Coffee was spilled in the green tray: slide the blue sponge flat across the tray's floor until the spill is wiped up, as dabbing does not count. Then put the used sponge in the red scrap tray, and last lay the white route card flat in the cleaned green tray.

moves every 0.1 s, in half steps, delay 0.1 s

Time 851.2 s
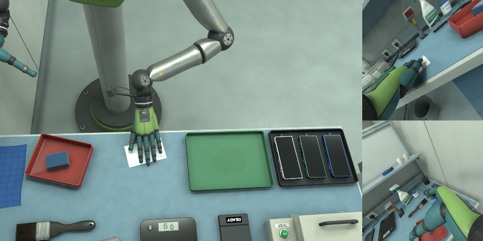C564 R412683350566545440431507428096t515488623i521606624m504606625r487607622l472604602e347724424 L489770353503597475485525596030t556396574i527356597m505346600r483355598l460377585e556727438

L498476536532500503500m500503504
L498476533530500504500i500500499m500503504
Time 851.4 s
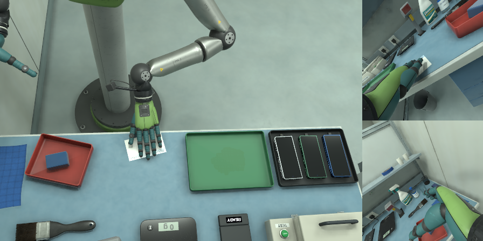C564 R412683350566545440431507428096t515488623i521606624m504606625r487607622l472604602e347724424 L488767359502599485485515598030t556396574i527357597m504345600r483356598l460377585e557726437

L498478529527500503500m500504505r500499500
L497480523525500504500r500499499
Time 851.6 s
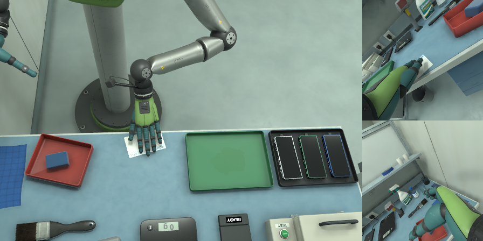C564 R412683350566545440431507428096t515488623i521606624m504606625r487607622l472604602e347724424 L488764363501600496485504599030t556396574i527357598m504345600r483356598l460377585e557724436

L498482520523500503500m500505505
L500486516520500502500
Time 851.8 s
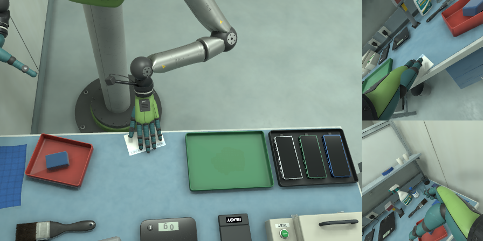C564 R412683350566545440431507428096t515488623i521606624m504606625r487607622l472604602e347724424 L488762366500600505485495599030t556396574i527357597m504345600r483355597l460377585e557724434

L501494509r500501500
L499500503r500501500
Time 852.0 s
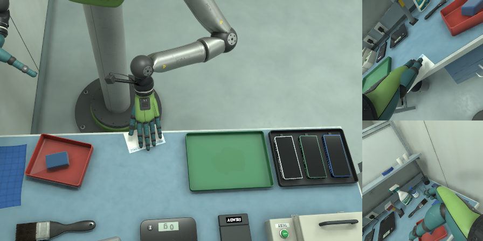C564 R412683350566545440431507428096t515488623i521606624m504606625r487607622l472604602e347724424 L488760368499599512485488598030t556396574i527357596m504345601r483358601l460377585e557723432

Lr499498497
hold
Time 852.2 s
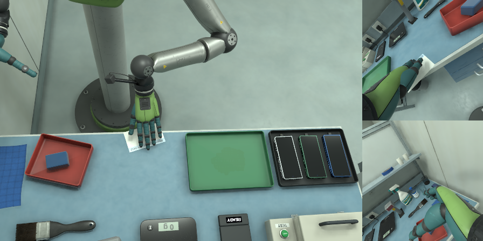C564 R412683350566545440431507428096t515488623i521606624m504606625r487607622l472604602e347724424 L488760368499599513485487598030t556396574i527357596m504346601r483359602l460377585e557723432

Lr499496495
L499502505m500505505r499496495
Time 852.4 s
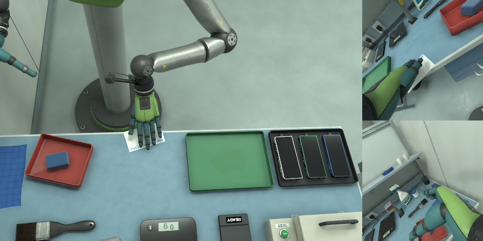C564 R412683350566545440431507428096t515488623i521606624m504606625r487607622l472604602e347724424 L488760368499599513485487598030t556396574i527357596m504346601r483359602l460377585e557723432

L499502510r500496494
L500504512
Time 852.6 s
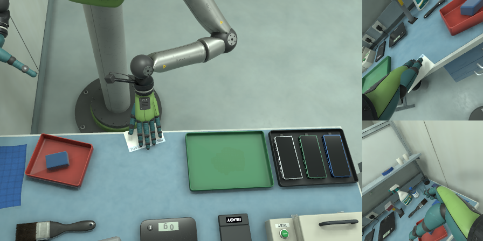C564 R412683350566545440431507428096t515488623i521606624m504606625r487607622l472604602e347724424 L488760369499599513485487598030t556396574i527357596m504346601r482358601l460377585e557723432

L502504511m500505505r500497496
L500498500m500505506
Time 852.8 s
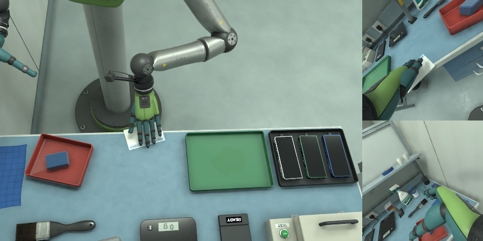C564 R412683350566545440431507428096t515488623i521606624m504606625r487607622l472604602e347724424 L488760370499599513485487598030t556396574i527357596m504347601r483357600l460377585e557723433

L499492491m500506506
L500482496493502500500
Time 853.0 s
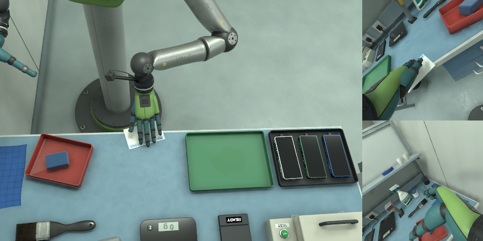C564 R412683350566545440431507428096t515488623i521606624m504606625r487607622l472604602e347724424 L488759370499599513485487598029t556396574i527357596m504347602r483357600l460377585e557723433

L501470509483504498500m500503503e516488507
L498460533474504499500m500498498e526484522
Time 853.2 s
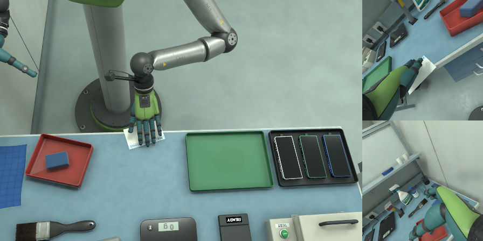C564 R412683350566545440431507428096t515488623i521606624m504606625r487607622l472604602e347724424 L488758370499599511486489598027t556396574i527357596m504352607r483357601l460377585e558723433

L496460549471504498500m500496496
L495474535481504499500m500495496
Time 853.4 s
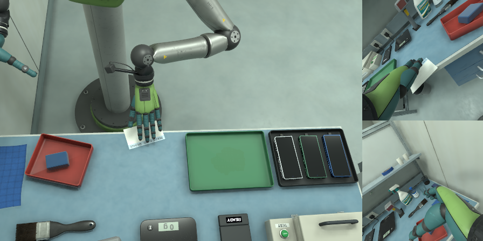C564 R412683350566545440431507428096t515488623i521606624m504606625r487607622l472604602e347724424 L488753372500600501487499599027t556396574i527357596m504352607r483357601l460377585e560721435

Lm500497497
hold
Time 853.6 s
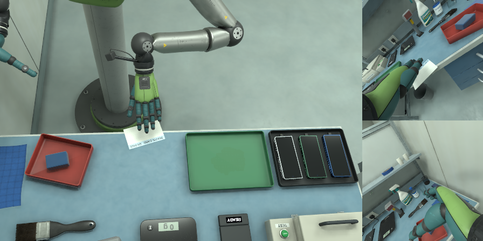C564 R412683350566545440431507428096t515488623i521606624m504606625r487607622l472604602e347724424 L487750377500600493489507599029t556396574i527357596m504348603r483357601l460377585e562720438

Lm500499498
Li500500501m500498497
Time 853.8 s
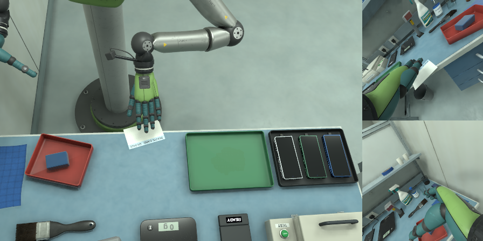C564 R412683350566545440431507428096t515488623i521606624m504606625r487607622l472604602e347724424 L487750377500600493489507599029t556396574i527357596m504348605r483357601l460377585e563720438

L500500500t510507504i499504506m500498497r500498498
Lt523532521i499515516m501510508r501523515l501508507
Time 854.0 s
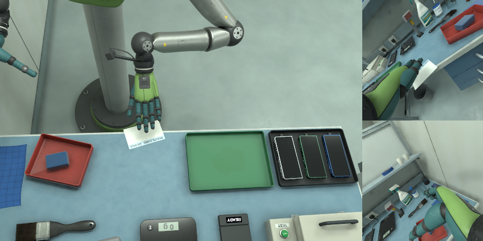C564 R412683350566545440431507428096t515488623i521606624m504606625r487607622l472604602e347724424 L487750377500600493489507599029t556396574i527357596m504349605r483357601l460377585e563720438

Lt514562539i498524521m502525516r504572516l506540519
Lt480585545i498531520m502538516r506597482l515574502
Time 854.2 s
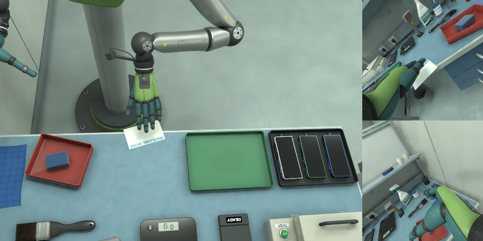C564 R412683350566545440431507428096t515488623i521606624m504606625r487607622l472604602e347724424 L487750377500600493489507599038t573414585i526366607m505356612r483371612l461383591e563720438

Lt442586530m501530509r506573452l517571469
Li499513506r503530455l505541459
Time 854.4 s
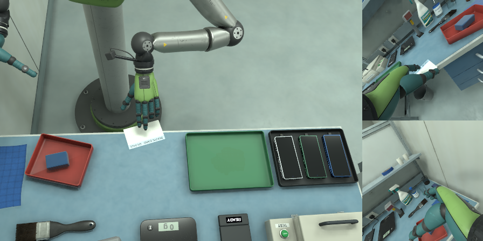C564 R412683350566545440431507428096t515488623i521606624m504606625r487607622l472604602e347724424 L487750377500600493489507599061t571454612i525381618m506376623r487430615l473420603e563720438

Lt471528499m500507500l506510471
Lt491510497m500504500r500501493l504500491
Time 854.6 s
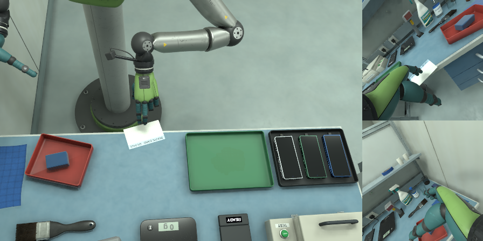C564 R412683350566545440431507428096t515488623i521606624m504606625r487607622l472604602e347724424 L487750377500600493489507599096t528502626i524392623m506390625r490460575l475461570e563720438

Lt494504499r500500495l502500496
hold
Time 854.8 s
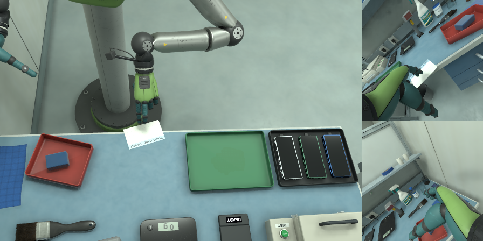C564 R412683350566545440431507428096t515488623i521606624m504606625r487607622l472604602e347724424 L487750377500600493489507599096t521510624i524394624m506393625r490460569l478461561e563720438

Lr500499499
Lr500499500
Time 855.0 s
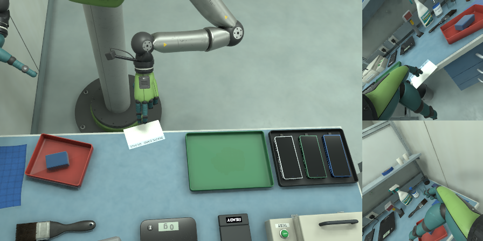C564 R412683350566545440431507428096t515488623i521606624m504606625r487607622l472604602e347724424 L487750377500600493489507599096t516512623i524394624m506393625r490460566l479461559e563720438

hold
hold
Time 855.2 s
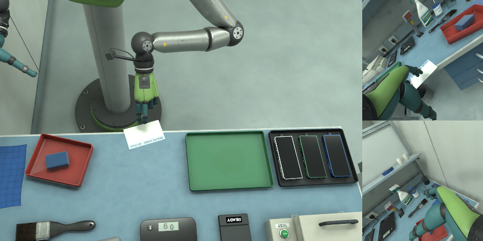C564 R412683350566545440431507428096t515488623i521606624m504606625r487607622l472604602e347724424 L487750377500600493489507599096t515512623i524394624m506393625r490460566l479461559e563720438

hold
L502504499488498495500t500492501i500508501m500503500
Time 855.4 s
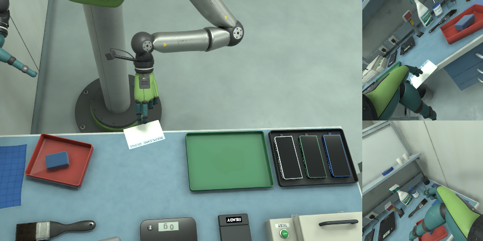C564 R412683350566545440431507428096t515488623i521606624m504606625r487607622l472604602e347724424 L487750377500600493489507599096t515512623i524394624m506393625r490460566l479461559e563720438

L503510498475496493500t500486501i500513501m500509500
L503512498470494492500t500484501i500515501m500513500
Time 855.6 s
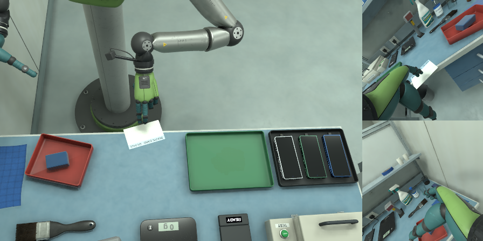C564 R412683350566545440431507428096t515488623i521606624m504606625r487607622l472604602e347724424 L487751376502599490488511599096t515511623i524396624m506394625r490460566l479461559e562721439

L505514497467492491500t500486500i500514500m500513500
L503516498465494492500t500486500i500513500m500512500
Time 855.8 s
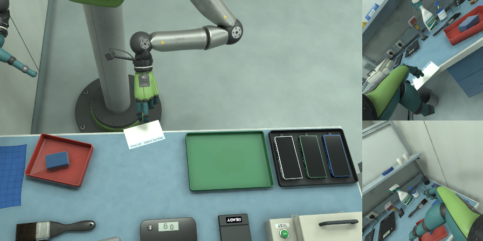C564 R412683350566545440431507428096t515488623i521606624m504606625r487607622l472604602e347724424 L488752376505598479487522597080t515499624i524407625m506402625r490460566l479461559e562722442

L503516498465494492500t500487500i500513500m500512500
L504514495465494492500t500487500i500512500m500512500
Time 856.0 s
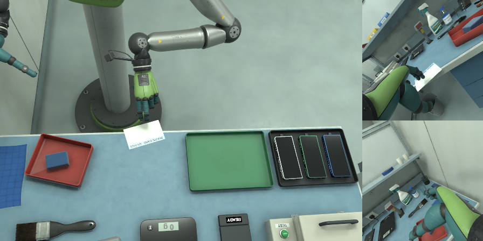C564 R412683350566545440431507428096t515488623i521606624m504606625r487607622l472604602e347724424 L488753375508594466485535593064t515491624i524416625m506410625r490460566l479461559e561724445

L504514495464492491500t500496500i500505500m500512500e489514520
L505516497464492491500t500498500i500504500m500510500
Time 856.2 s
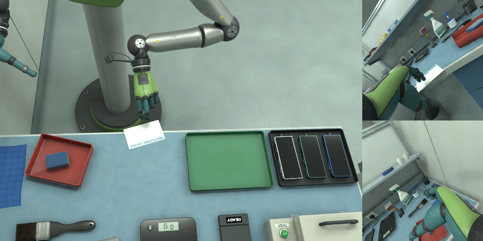C564 R412683350566545440431507428096t515488623i521606624m504606625r487607622l472604602e347724424 L489754374512588455484547587048t515483624i524423625m506418625r490460566l479461559e560726448

L504514495465494492500t500498500i500502500m500505500
L504514495465494492500m500503500
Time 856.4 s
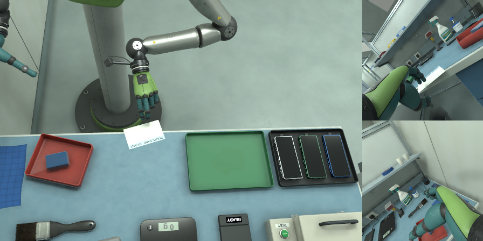C564 R412683350566545440431507428096t515488623i521606624m504606625r487607622l472604602e347724424 L490756373517581444483559579042t515482624i524426625m506425625r490460566l479461559e559727450

L504516495465494492500t500499500r500500499
L503516494465494492500t500494499i500504499m500504499r500500497l500499498
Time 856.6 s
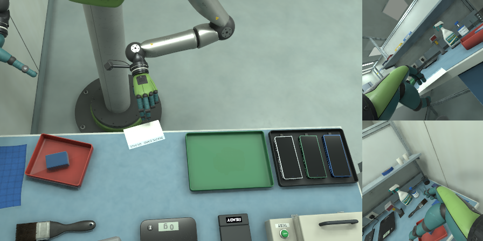C564 R412683350566545440431507428096t515488623i521606624m504606625r487607622l472604602e347724424 L490757372520572434483569571038t515480624i524427625m506427625r490460566l479461559e557729452

L504516491464494491500t500499500i500501500m500501500r500500499l500499500
L504516486464494491500t500495500i500502500m500502500r500500499l500500499
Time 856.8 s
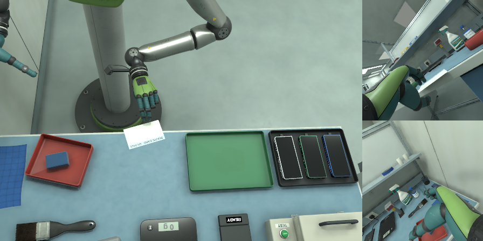C564 R412683350566545440431507428096t515488623i521606624m504606625r487607622l472604602e347724424 L491759371524563426484578561035t515479624i524428625m506428625r490460565l479461559e555732453

L504514484464494491500t500502501i500498501m500498501r500500502l500500501e471520487
L504514479464494491500r500500501e470518480
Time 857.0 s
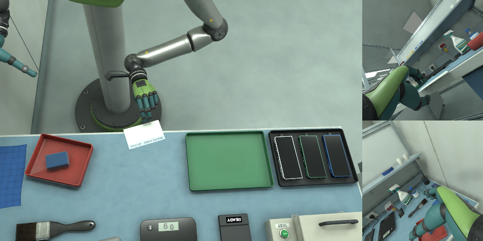C564 R412683350566545440431507428096t515488623i521606624m504606625r487607622l472604602e347724424 L491760369528551419485586549033t515477624i524429625m506429625r490460565l479460559e552734453

L505512472466496490500
L503508466472498491500
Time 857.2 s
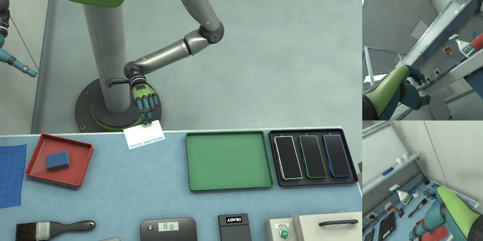C564 R412683350566545440431507428096t515488623i521606624m504606625r487607622l472604602e347724424 L492761367531539413487592537034t515478625i524428626m506428625r490460566l478461559e548736451

L502506467477500492500
L502502480485500495500
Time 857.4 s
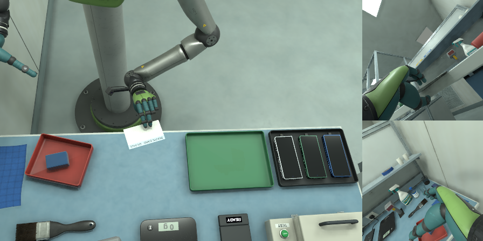C564 R412683350566545440431507428096t515488623i521606624m504606625r487607622l472604602e347724424 L492761362533525409491597524036t515478625i524428626m506428625r490460566l478460559e544738447

hold
L500500500
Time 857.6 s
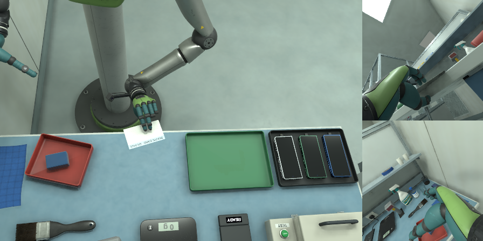C564 R412683350566545440431507428096t515488623i521606624m504606625r487607622l472604602e347724424 L493761361534521408493598519036t515478625i524428626m506428626r490460566l478460559e543738446

hold
Lt500496500i500504500m500503500
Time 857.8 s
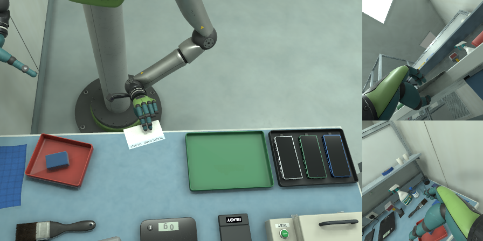C564 R412683350566545440431507428096t515488623i521606624m504606625r487607622l472604602e347724424 L493761361534520408493598519036t515478625i524428626m506428626r490460566l478460559e543738446

L500498500t500494500i500506500m500505500
Lt500494500i500506500m500505500
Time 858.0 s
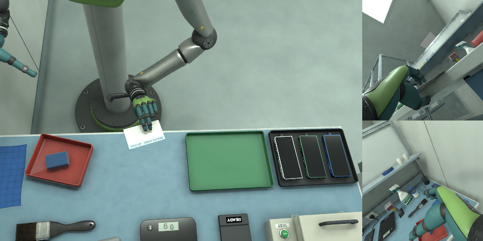C564 R412683350566545440431507428096t515488623i521606624m504606625r487607622l472604602e347724424 L493761361534520408493598519034t515478625i524429626m506428626r490460566l478460559e543738446

L500496500t500494500i500506500m500505500
L501496502t500495500i500506500m500505500
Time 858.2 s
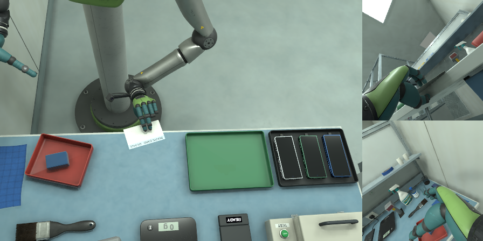C564 R412683350566545440431507428096t515488623i521606624m504606625r487607622l472604602e347724424 L493761361534521408493598519026t515473625i524433626m506432626r490460566l478460559e543738446

L501496502t499495500i500506500m500506500
L500496500t499495500i500506500m500506500
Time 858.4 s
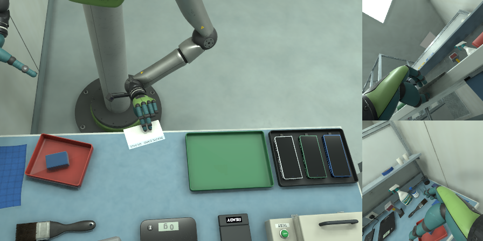C564 R412683350566545440431507428096t515488623i521606624m504606625r487607622l472604602e347724424 L493761361534521408493598519018t516469625i524438626m506436626r490460566l478460559e543738446

L500496500t500495500i500506500m500506500
L500496500t500494500i500507500m500506500
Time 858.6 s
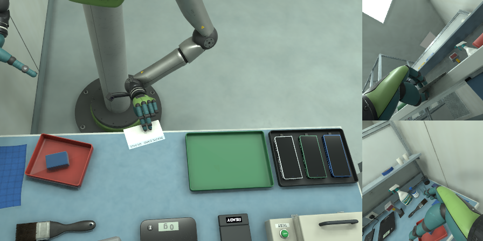C564 R412683350566545440431507428096t515488623i521606624m504606625r487607622l472604602e347724424 L493760361534521408493598519013t515467625i524440626m506439626r490460566l478460559e543738446

L500496500t500494500i500507500m500506500
L500496500t500494499i500506499m500506499
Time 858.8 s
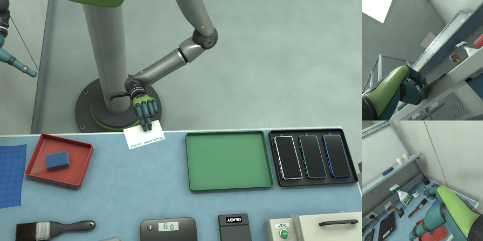C564 R412683350566545440431507428096t515488623i521606624m504606625r487607622l472604602e347724424 L493760361534521408493598519006t515464625i524444626m506443626r490460566l478460559e544738446

L500496500t500496499m500502499
L500496500t501492497i499505498m500503498r500500499
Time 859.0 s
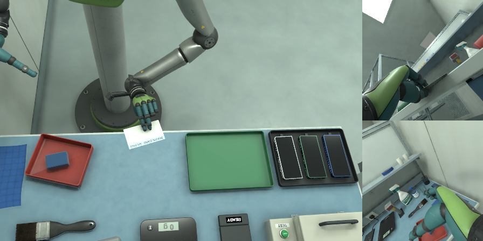C564 R412683350566545440431507428096t515488623i521606624m504606625r487607622l472604602e347724424 L493759361534521408493598519000t515462625i524448626m506446626r490460566l478460559e544738447

Lt502487496i498507498m500505498r500500497l501500498
Lt502483494i497509497m500507497
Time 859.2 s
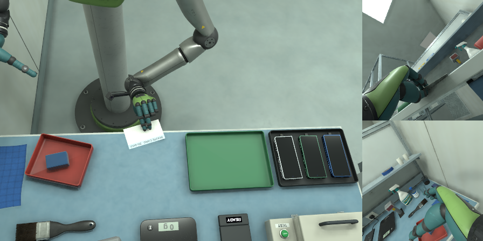C564 R412683350566545440431507428096t515488623i521606624m504606625r487607622l472604602e347724424 L492759361534521408493598519000t515461625i525448626m506447625r490460566l478460559e544738447

Li497510496r500500497l501500497
L500500500r500500497
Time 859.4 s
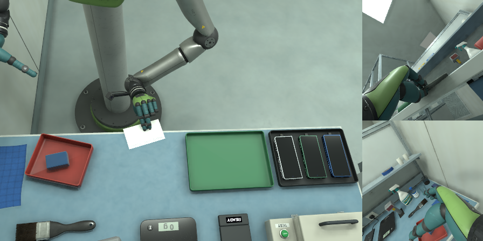C564 R412683350566545440431507428096t515488623i521606624m504606625r487607622l472604602e347724424 L493759361534521408493598519000t515460624i524449626m506448625r490460564l479460558e544738447

Lt502483494m499506497l500500498
Lr500500497l500500498
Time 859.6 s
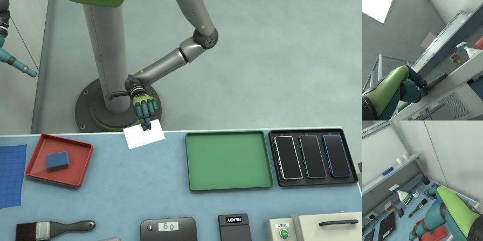C564 R412683350566545440431507428096t515488623i521606624m504606625r487607622l472604602e347724424 L493759361534521408493598519000t515460624i525449626m507448625r490460562l479460556e544738447

Lt502483493l500500498
Li496510496m499507496r500499497l500499498
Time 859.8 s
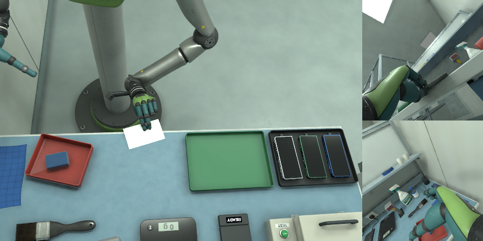C564 R412683350566545440431507428096t515488623i521606624m504606625r487607622l472604602e347724424 L493759361534521408493598519000t515459625i525449626m507448625r490460560l479460555e544738447

L500494500503500501500l500499498
L500464500509500504500
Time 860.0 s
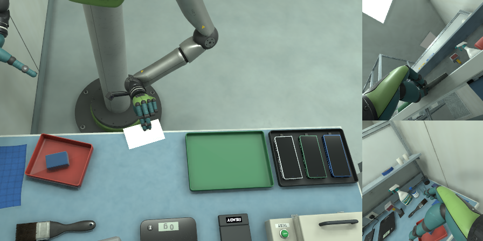C564 R412683350566545440431507428096t515488623i521606624m504606625r487607622l472604602e347724424 L492759361534521408493598519000t515459624i524449626m506448625r490459558l479460553e544738447

L503432498517500506500i498511496r500499498l500499498
L521414492523502508500
